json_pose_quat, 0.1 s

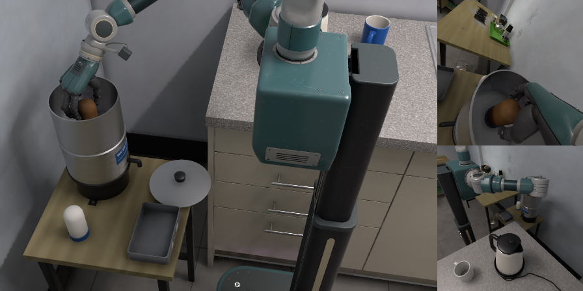R 566 -151 290, 1 -1 -100, 49 87 0, 56, tips 15 11 124, 23 82 126, 6 82 126, -10 40 66, -21 39 60. Base. Camera 84 771 1189, 9 -68 -72, -99 -15 2
{"arm": {"position": [0.566, -0.151, 0.290], "rotation": [0.004, 0.253, 0.967, -0.003], "gripper": 0.056, "thumb": [0.015, 0.011, 0.124], "index": [0.023, 0.082, 0.126], "middle": [0.006, 0.082, 0.126], "ring": [-0.010, 0.040, 0.066], "little": [-0.021, 0.039, 0.060]}, "base": [0.000, 0.000, 0.000]}

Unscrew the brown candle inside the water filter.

{"arm": {"position": [0.566, -0.150, 0.290], "rotation": [0.001, 0.381, 0.925, 0.001], "index": [0.023, 0.083, 0.126], "little": [-0.021, 0.039, 0.059]}}
